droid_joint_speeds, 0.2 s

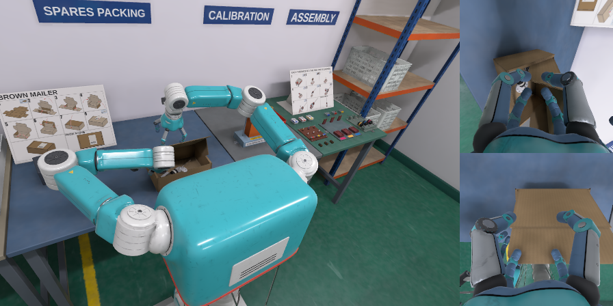R joints 111 23 -69 85 -90 95 41, 458 37 1040, 31 0 -95, -68 -70 -22, 84, tips 0 -49 123, 49 0 123, 0 49 123, -49 0 123. L joints 84 47 -70 138 -133 99 150, 426 110 939, 69 -6 -73, 53 73 44, 27, tips 0 20 123, 20 0 123, 0 -20 123, -20 0 123. Torso joints 359. Base. Camera -344 338 1663, 62 -47 -63, -51 -85 14

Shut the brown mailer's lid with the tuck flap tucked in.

[-0.08, 0.02, -0.04, 0.08, -0.04, -0.06, 0.04, 0.33, 0.000, 0.000, 0.000, 0.000, 0.000, 0.000, 0.000, 0.000, 0.000, 0.000, 0.000, 0.000, -0.40, 0.83, 0.28, 0.05, 0.53, -0.96, -1.27, 0.79, 0.000, 0.000, 0.000, 0.000, 0.000, 0.000, 0.000, 0.000, 0.000, 0.000, 0.000, 0.000, 0.038, 0.000, 0.000, 0.00]
